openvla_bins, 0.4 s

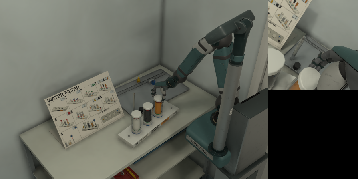R 141 49 1935, -12 84 53, -58 -49 65, 53, tips 11 14 124, 24 80 126, 7 82 126. Base. Camera 1378, -1 -79 -61

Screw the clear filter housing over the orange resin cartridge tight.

128 128 128 128 128 128 200 131 118 128 128 137 128 128 134 128 128 128 128
